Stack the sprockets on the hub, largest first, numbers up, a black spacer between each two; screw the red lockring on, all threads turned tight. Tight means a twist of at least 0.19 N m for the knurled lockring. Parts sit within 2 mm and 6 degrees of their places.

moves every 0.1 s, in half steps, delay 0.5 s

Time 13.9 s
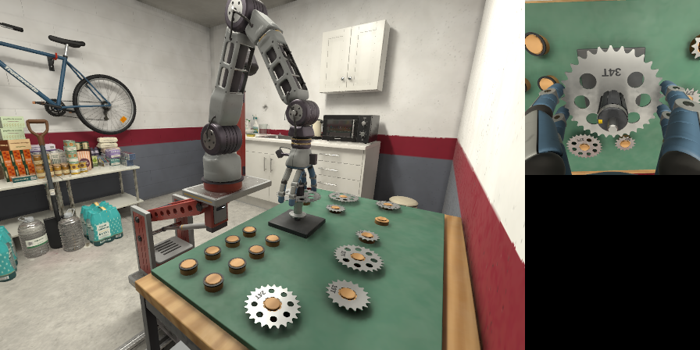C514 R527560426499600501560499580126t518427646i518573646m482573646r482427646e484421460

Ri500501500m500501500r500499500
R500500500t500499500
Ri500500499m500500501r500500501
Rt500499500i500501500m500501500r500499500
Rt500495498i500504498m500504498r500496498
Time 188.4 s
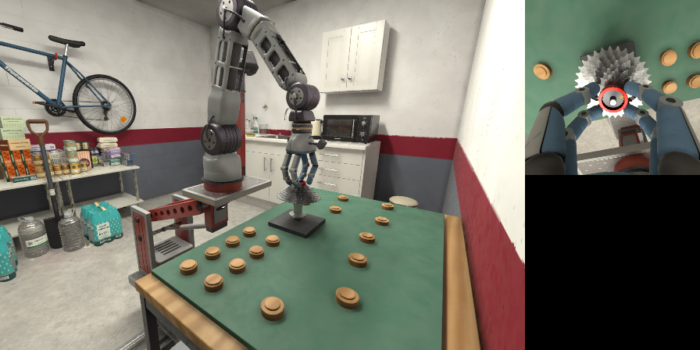C514 R527549426500600501430500429032t519476646i518524646m482524646r482477646e476418467

R500500500500384500500t500500501
R500500500500384500500
R500500500500384500500
R500500500500384500500
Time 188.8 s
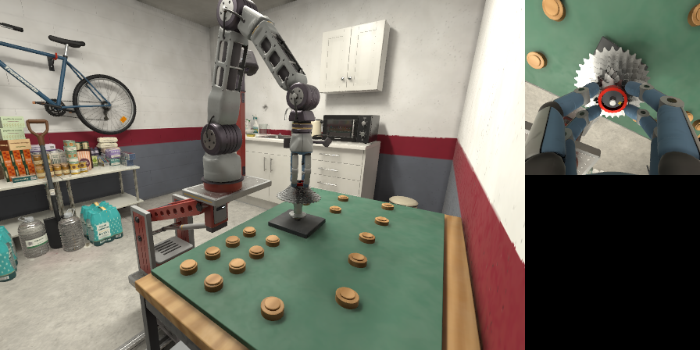C514 R527549426500600500504500400034t519475646i518525646m482525646r482475646e476418467

R500500500500382500500
R500500500498382499500
R500500500497384501500
R500500500497384501500
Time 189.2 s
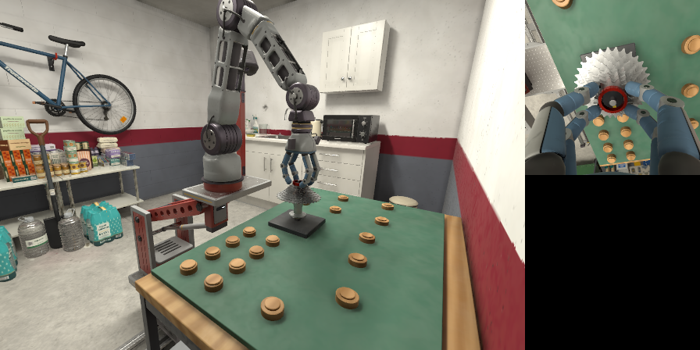C514 R527549426500600500575500434034t519475647i518525646m482525646r482475646e476418467

R500500500499384502500
R500500500500382500500
R500500500500382500500
R500500500500384500500t500502500i500499500m500499500r500501500
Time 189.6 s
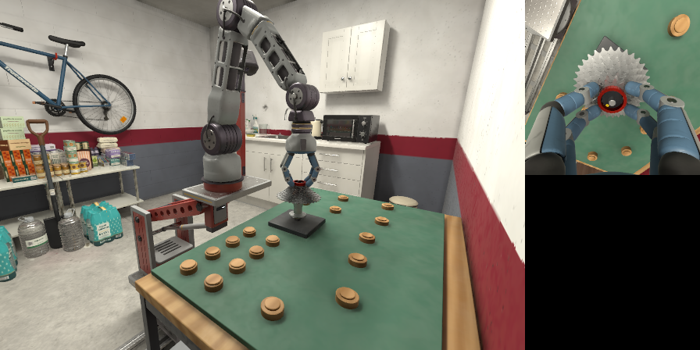C514 R527549426501600500599499510034t519475647i518525646m482525646r482475646e476418467

R500500500499384502500t500505500i500495500m500496500r500504500
R500500500499390502500t500505500i500492500m500492500r500508500
R500500500500428500500t500505500i500496500m500496500r500509500
R500500500500470500500t500505500i500495500m500496500r500504500
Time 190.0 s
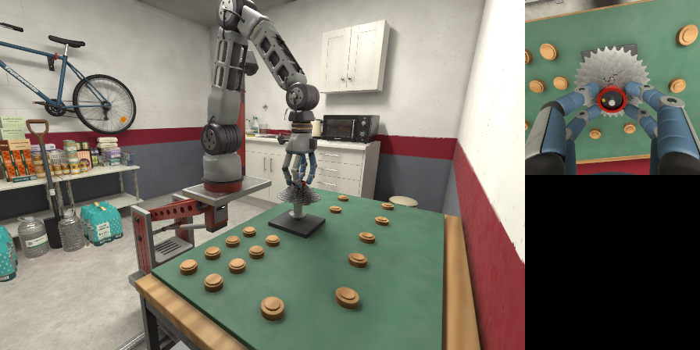C514 R527549426500600500560500580034t519475647i518525646m482525646r482475646e476418467

R500500500500494500500t500501500i500499500m500499500r500501500
R500500500500506500500t500503498i500493498m500494498r500505498
R500500500500544500500t499507497i500489496m500489496r500511496
R500500500500588500500t499506498i500491497m500491497r500509497
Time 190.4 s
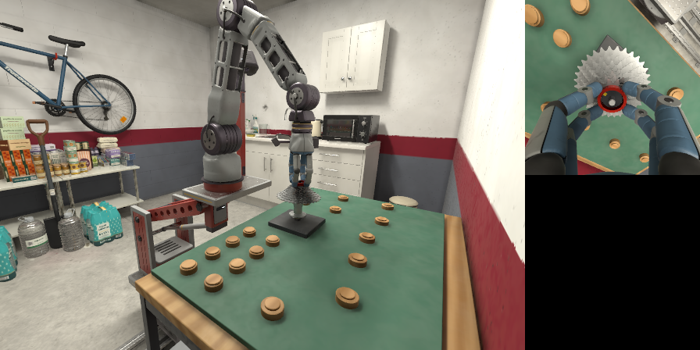C514 R527549426500600500487500599025t519479647i518520646m482520646r482479646e476418467

R500500500500612500500
R500500500501618498500t500506498
R500500500501618498500i500492497r500508497
R500500500500618500500
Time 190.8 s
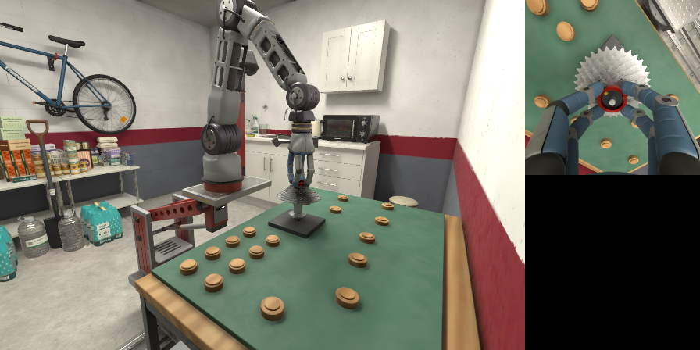C514 R527549426500600500485500599021t519481646i518518646m482518646r482481646e476418467

R500500500502618501500i500491497m500491497r500509497
R500500500500618500500t500507498i500490497m500490497
R500500500501618498500r500510497
R500498500501618498500i500489496m500489496
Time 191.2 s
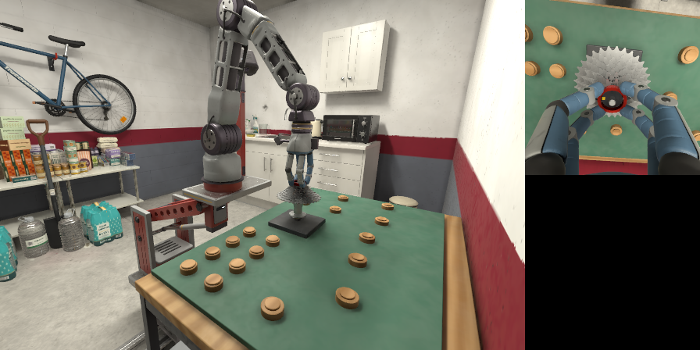C514 R527549426500600500558500581020t519482646i518517646m482518646r482482646e476418467

R500498500501618498500t499508497i500489496r500512496
R500500500500618500500m500489496r500511496
R499500502502618501500
R500498500502618501500
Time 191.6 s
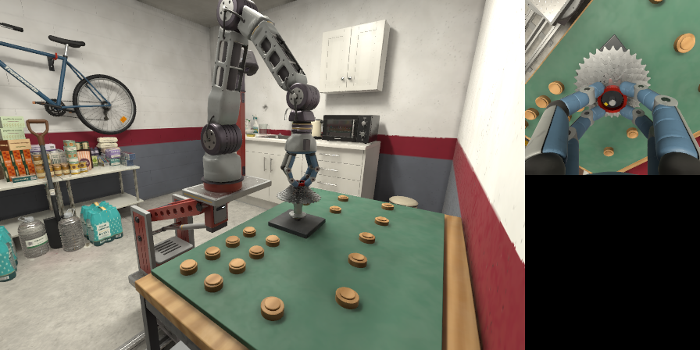C514 R527549426500600500599500512019t519482646i518517646m482517646r482482646e476418467

R500498500500618500500
R500500500500616500500
R500498500501618498500
R500498500501618498500
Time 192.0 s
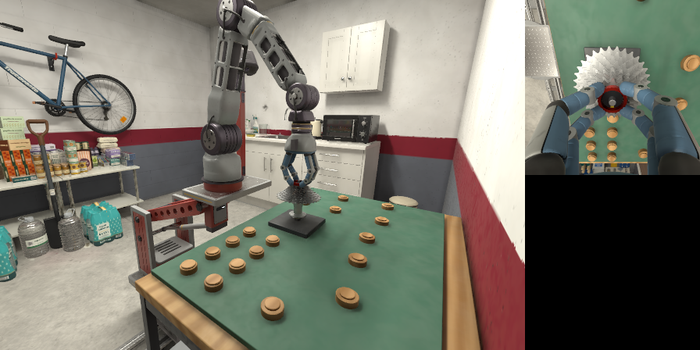C514 R527549426500600500576500436019t519483646i518517646m482517646r482482646e476418467

R500498500500618500500
R502498501500618500500
R502498501500618500500
R500498500500618500500
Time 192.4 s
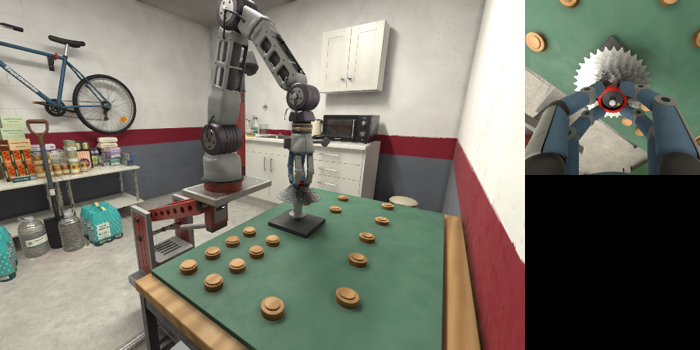C514 R527549426500600500505500400019t519483646i518517646m482518646r482483646e477418467

R500498500500618500500
R500498500501618498500
R500498500501618498500
R500498500500610500500
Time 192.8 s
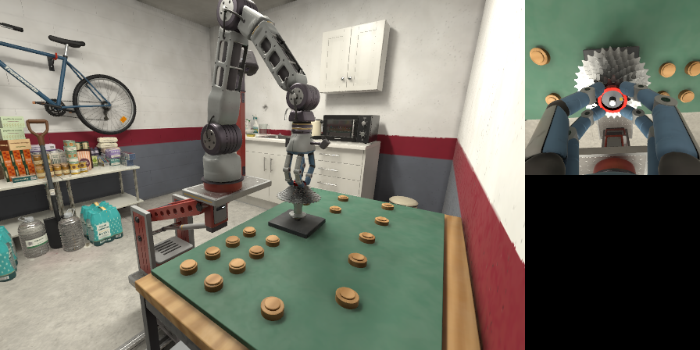C514 R527549426500600500430500429019t518483646i518517646m482518646r482483646e477418467

R502498501500572500500
hold
hold
R500498500500500500500
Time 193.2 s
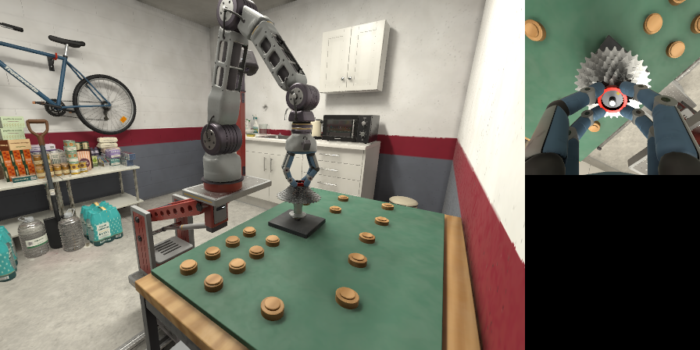C514 R527549426500600500400500503019t518483646i518517646m482518646r482483646e476418467

Rt500505498i500491497m500491497r500508497
Rt500502499i500497499m500497499r500503499
R502498501500498500500t500499500i500501500m500501500r500499500
hold
